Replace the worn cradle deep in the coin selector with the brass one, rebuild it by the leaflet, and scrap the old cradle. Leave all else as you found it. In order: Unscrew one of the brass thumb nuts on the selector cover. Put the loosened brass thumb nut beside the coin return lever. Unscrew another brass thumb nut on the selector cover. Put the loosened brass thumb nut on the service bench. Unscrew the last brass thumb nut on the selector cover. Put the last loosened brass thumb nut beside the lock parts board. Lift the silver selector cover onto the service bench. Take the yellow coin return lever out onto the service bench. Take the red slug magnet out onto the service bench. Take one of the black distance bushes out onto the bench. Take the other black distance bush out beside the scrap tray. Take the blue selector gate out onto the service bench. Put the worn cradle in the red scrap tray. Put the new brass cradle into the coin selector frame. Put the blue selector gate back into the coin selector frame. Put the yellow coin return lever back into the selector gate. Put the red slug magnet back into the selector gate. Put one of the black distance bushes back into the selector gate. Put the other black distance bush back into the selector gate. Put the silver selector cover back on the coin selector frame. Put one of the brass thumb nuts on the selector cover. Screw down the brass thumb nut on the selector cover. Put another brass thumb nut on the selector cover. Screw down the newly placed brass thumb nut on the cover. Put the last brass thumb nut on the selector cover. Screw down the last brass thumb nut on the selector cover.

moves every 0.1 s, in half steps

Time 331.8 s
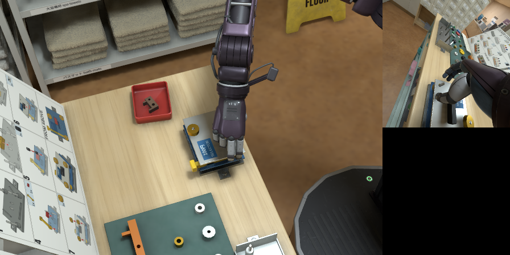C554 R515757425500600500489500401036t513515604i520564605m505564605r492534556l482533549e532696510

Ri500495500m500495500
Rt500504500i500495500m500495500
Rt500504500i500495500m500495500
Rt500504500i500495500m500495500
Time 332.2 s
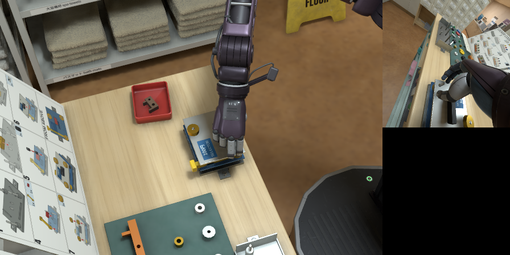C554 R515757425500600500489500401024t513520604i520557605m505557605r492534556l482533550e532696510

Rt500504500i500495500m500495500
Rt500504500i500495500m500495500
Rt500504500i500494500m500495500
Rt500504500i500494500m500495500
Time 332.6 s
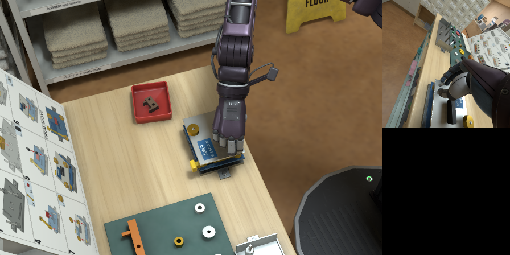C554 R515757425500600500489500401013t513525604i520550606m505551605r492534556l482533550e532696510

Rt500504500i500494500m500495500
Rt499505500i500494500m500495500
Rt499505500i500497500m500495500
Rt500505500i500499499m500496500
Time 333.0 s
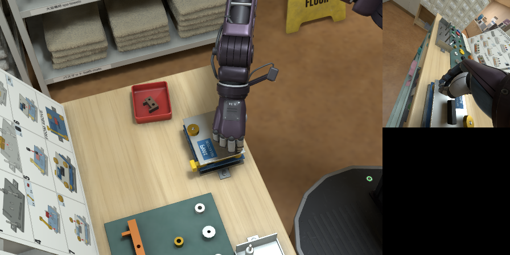C554 R515757425500600500489500401002t512530605i520546606m505544606r492534556l482533550e532696510

R503500500500510500500t500505500
R503500500503538500500t500505500
R503500500503564500500t501504499i499494499m500498499e505474491
R504498498500576500500t501508497i498491498m500496498r500500498l500500498
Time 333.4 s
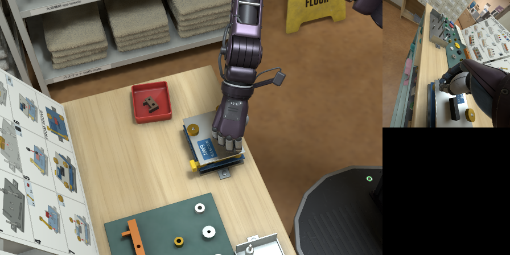C554 R515757425500600502467502405000t512533605i521546606m505542606r492534556l482533550e532692509

R503498497497580500500t502511495i497490497m500494497
R500498497499580501500t503513494i497491496m499494496r500500497l501500498
R500498497500580500500t504515494i497491496l501500498
R501498499500580500500t504517493i498491496m499494496r500500498e490486448
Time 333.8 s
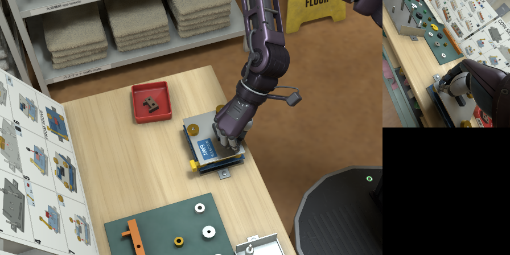C554 R515757425501600501423501436000t511534604i520543606m504540604r492533553l483533547e531691504

R501498499500578500500r500500498l500500498e494476435
R503498497500578500500r500500498l500500498e499464426
R501498496500568500500t506517493m500494497r500500498e506458425
R501498496501540501500r500500498l500501498
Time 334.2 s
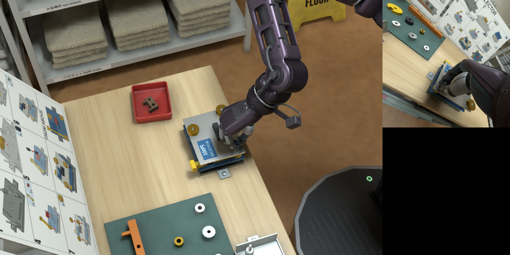C554 R515757425501600500402501482000t510534604i520542605m504540604r492533551l482533545e531685492

Rr500500498
Rr500501498
Rt507517493l500501499
Rt506515494i498494497m500494497
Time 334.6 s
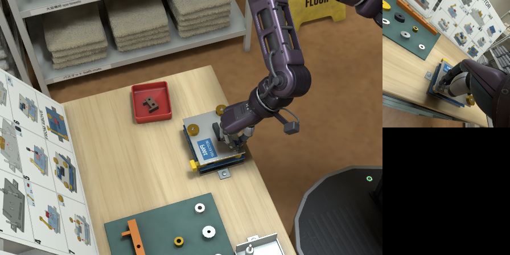C554 R515757425500600500401500488000t510534604i520541605m505540604r492534548l482534543e531683489

Rt503506498i499497499m500498499
Rt500499500i500501500m500501500r500499501l500499501
Rt500498500i500503500m499503500
Rt500496500i500505500m500505500
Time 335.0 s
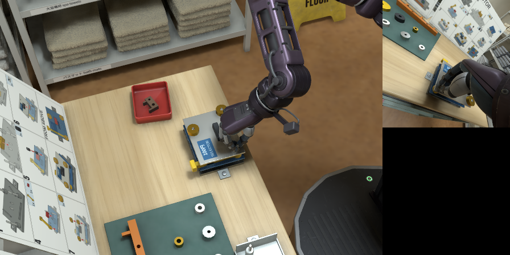C554 R515757425500600500401500488000t509531604i520543605m505543605r492533549l482534544e531683489

Rt502487500i501516500m500515500r500500502l500500501
Rt504478499i501520500m500521500l500499503
Rt503485500i500516501m500517501r500501504
Rt502494500i499508500r500500503l500500501
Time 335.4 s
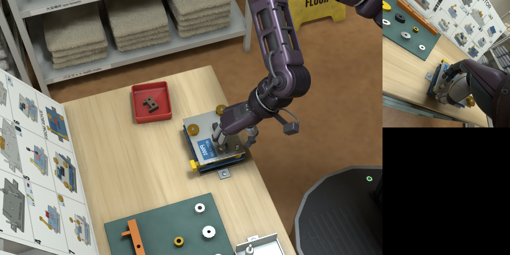C554 R515756425500600500401500488038t512513604i521563606m505563605r492533552l482533547e531683489

Ri499503500l501500501
Rm500501500r500500502l501500501
R501500499500488500500
R501500499500472500500l500500501
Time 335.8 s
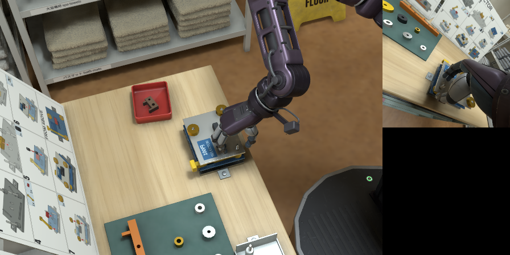C554 R515757425500600500401500483038t513514604i520565605m505564605r492533554l482533548e531683489

R503498500500456500500r500500501l500500502
R503498500500446500500
R504498498500442500500e507506549
R503500497500440500500l500500501
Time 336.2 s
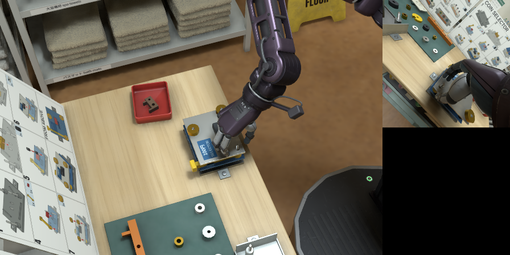C554 R515757425500600501414501449038t513514604i520565605m505565605r492533555l482533549e532685498

R503498497500440500500
R501498499499440499500e504522547
R503498500499440499500
R503500500500440500500
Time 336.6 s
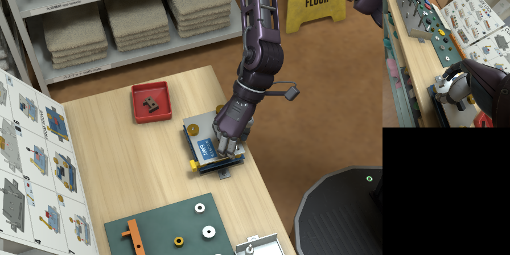C554 R516757425501600501442501418038t513514604i520565605m505565605r492533555l482533550e533688506

R501500499499440501500e501518523
R501498496499442501500e497528521
R501498499500446500500
R501498499501454501500
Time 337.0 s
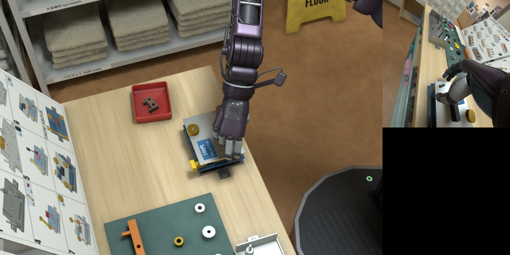C554 R516756425501600501477501403038t513514604i520565605m505565605r492533555l482533550e532692509

R503500497500466500500
R504500498500480500500
hold
hold
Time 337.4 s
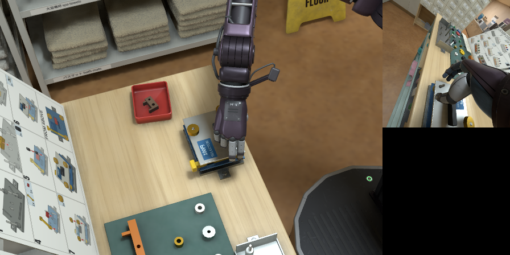C554 R516756425501600501489501401038t513514604i520565605m505565605r492533555l482533550e531695510

R501500499
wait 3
Rt500505500i500495500m500495500
hold
Rt500505500i500495500m500495500
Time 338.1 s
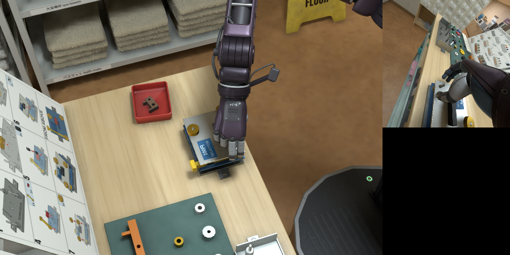C554 R516756425501600501489501401030t513518604i520560605m505560605r492533555l482533550e531695510

Rt500504500i500495500m500495500
Rt500504500i500495500m500495500
Rt500504500i500495500m500495500
Rt500504500i500495500m500495500
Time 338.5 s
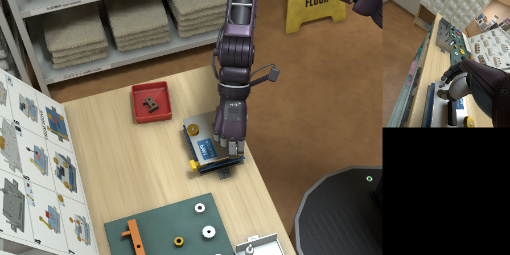C554 R516756425501600501489501401020t513522604i520554605m505554605r492533555l482533550e531695510

Rt500504500i500495500m500495500
Rt500504500i500495500m500494500
Rt500504500i500495500m500494500
Rt500504500i500495500m500494500
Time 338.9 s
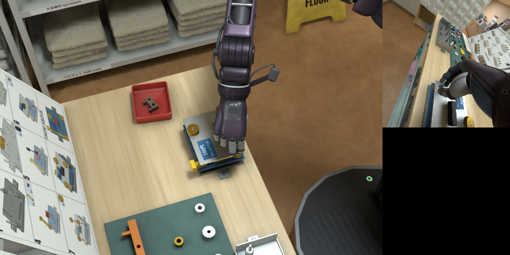C554 R516756425501600501489501401008t513527604i520548606m505547606r492533555l482533550e531695510

Rt500505500i500495500m500494500
Rt500505500i500494500
Rt500505500
R501498499500510500500t500502499i500498499m500498499
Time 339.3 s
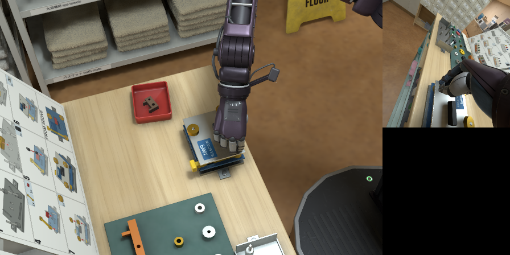C554 R516756425501600501488501401000t513531605i520543606m505542606r492533555l482533550e531695510

R501500499500538500500t500507497i499497498m500496498r500501499l500500499
R504500498500564500500t501514494i498494496m499494496r500500498l500500498
R504500498500576500500i498496497r500500497l501500498
R503498497500578500500t502514495i498495497m499496498l501500498
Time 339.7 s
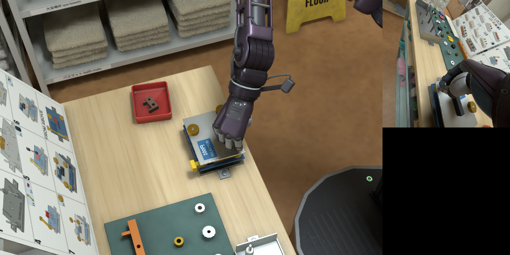C554 R516757425501600501449501414000t511534603i519540604m505538603r492534553l483533548e533690508

R498496496499580501500t503514495i499496498r500500498l501500498
R498496496499580501500t503514494i499495498m500496498r500500498l500500498e492488461
R498498496500580500500r500500498l500500498
R497498494501578501500t503515494r499500498l500500498
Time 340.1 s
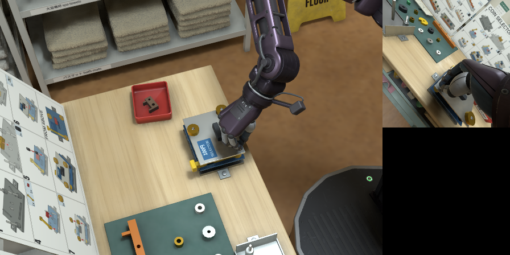C554 R516757425501600500412501452000t513534603i519538603m505537603r492533550l483533546e531688501

R497498494501578501500r499500498e495480428
R498498496500570500500i499497499r500501498l500501498e504466428
R498498496500542500500
Rm499496498r500501499
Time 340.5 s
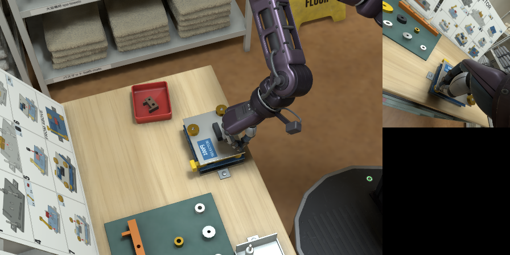C554 R516756425501600499401500488000t512534603i519538603m505537603r492534548l482534544e531683489

Rl500501499
Rr499501499
R500500497i499496498
Rr500501499l500501500
Rr500501499
R499500499
hold
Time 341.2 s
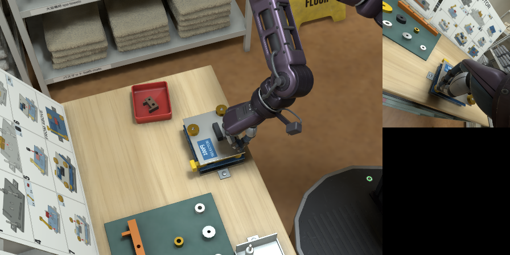C554 R517756425500600499401500489000t512534603i519538604m503536602r491536547l482535543e531683488

Rt502511496i499499500m501500500r500500501
Rt501498500i501510502m501510503l501498502
Rt501484501i502521502m501523503r500499505l500499504
Rt500480501i502521501m501525502r500498507l501498506
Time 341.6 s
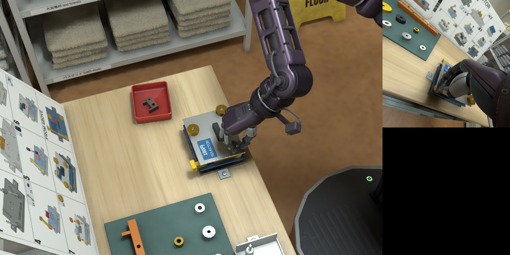C554 R516756425500600499401500489012t513526604i521552606m504551605r492535550l482534546e531683488

Rt500482501i500518500m502521501
Rt500491500i499509500m501510500r500499504l500499503
Rt500497500
Rr500500501l500500501
hold
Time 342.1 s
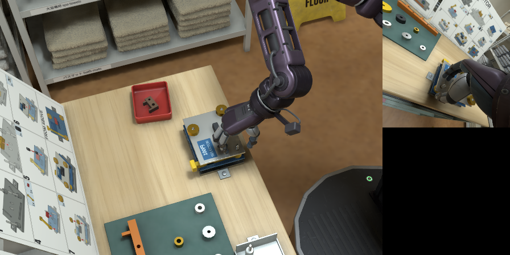C554 R516756425501600500401501489039t513514605i520565606m505565605r492533556l482533550e531683488

Rm500499500
R501500499500490500500
R499498499501476501500
R499498499501460501500
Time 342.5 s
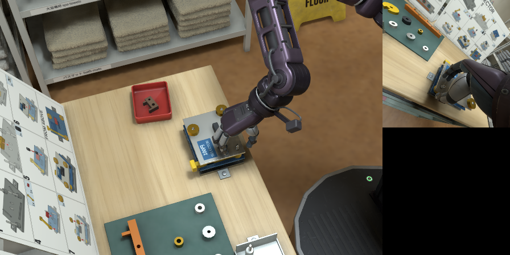C554 R516756425501600500402500482038t513514605i520565606m505564605r492534556l482533550e531684490

R500498500500448500500
R503500500500442500500e505508551
R503500500500440500500
R501498499500440500500
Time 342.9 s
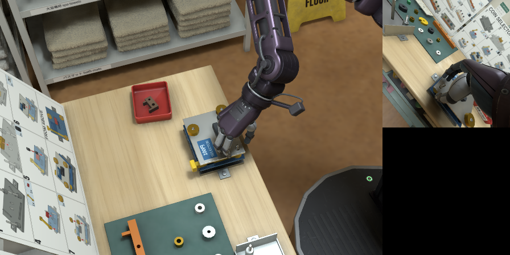C554 R516756425500600501418501442038t513514605i520565606m505564605r492534556l482533550e532685499

R500498500500440500500e504520547
R500500500500440500500
R500500500500440500500e502524531
R501500499500440500500e500528530
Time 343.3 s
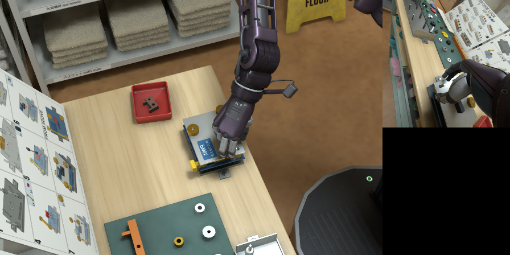C554 R515757425500600501449501414038t513514605i520565606m505564605r492534556l482533550e533689507

R501500499500440500500
R500498500499444501500
R500500500499452501500
R501498499500464500500
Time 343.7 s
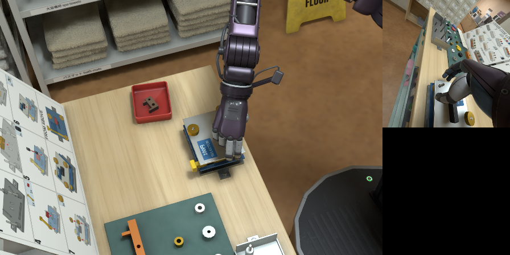C554 R515757425500600500482500402038t513514605i520565606m505564605r492534556l482533550e532694510

R503500500500478500500
R503500500500488500500
R503500500
hold
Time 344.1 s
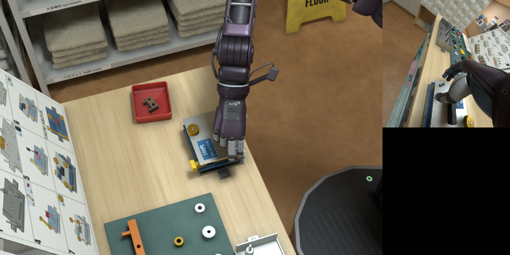C554 R515757425500600500489500401038t513514605i520565606m505564605r492534556l482533550e531696510

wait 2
Rt500505500i500494500m500495500
hold
Rt500505500i500494500m500495500
Rt500505500i500493500m500495500
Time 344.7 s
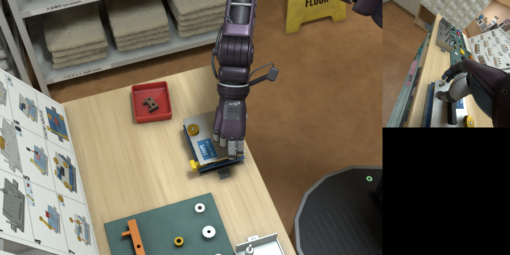C554 R515757425500600500489501401028t513518605i520559606m505559605r492534556l482533550e531696510

Rt500504500i500493500m500495500
Rt500505500i500493500m500495500
Rt500505500i500493500m500495500
Rt500505500i500493500m500495500
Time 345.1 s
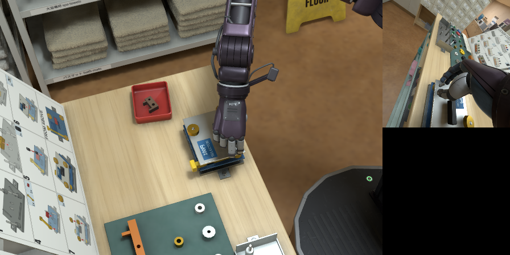C554 R515757425500600500489501401015t513524605i520550606m505553605r492534556l482533550e531696510

Rt500505500i500493500m500495500
Rt500505500i500494499m500495500
Rt500505500m500495500
Rt500505500m500495500
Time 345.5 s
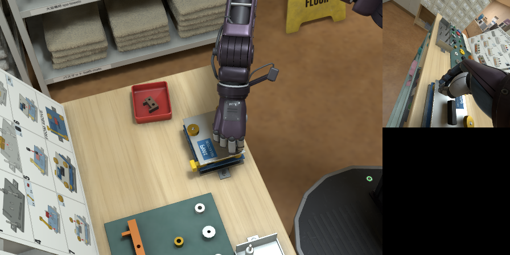C554 R515757425500600500489501401003t513530605i521544606m505547605r492534556l482533550e531696510

R501500499500508500500t500506500m500495500
R501500499500534500500t500502499m500499499
R503498500500560500500t500506497i498495498m500498498r500500499l500500499
R504498498500574500500t501508497i498494498m500498498r500500497l501500498
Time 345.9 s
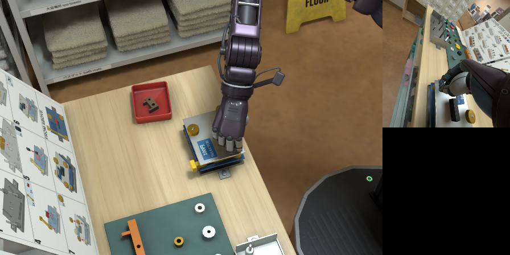C554 R515757425501600501469501405000t512532604i521544606m505543604r492534555l482533550e532692509

R503498497500576500500t501509497i498493498m500497499
R500498497500578500500t503510497m499497499l501500498e494486471
R500498497499580501500t503512495i498493497m499497498r500500498l501500498
R500498497499580501500t503514495i497493497m500496498r500500498
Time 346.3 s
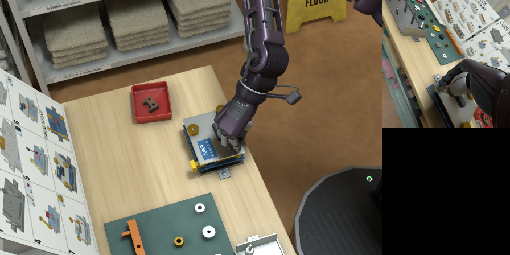C554 R516757425501600500425501434000t511533604i520542605m505541604r492533553l483533547e532689504

R500498497500580500500t503516494i497492497m500496498r500500498l500500498e491488441
R500498497500580500500i497492497m500496498r500500498l500500498e495478431
R500498497501572501500t505517493i498491496m499495497r500500498e503464425
R500498497501546501500r500500498l500501498
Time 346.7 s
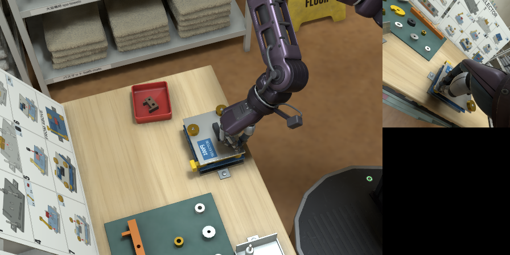C554 R516757425500600499402500480000t509533604i519540605m505541603r492533550l483533545e531685492

Rt506518493r500501498
Ri498496498
Rl500501499
R500500497r500501499
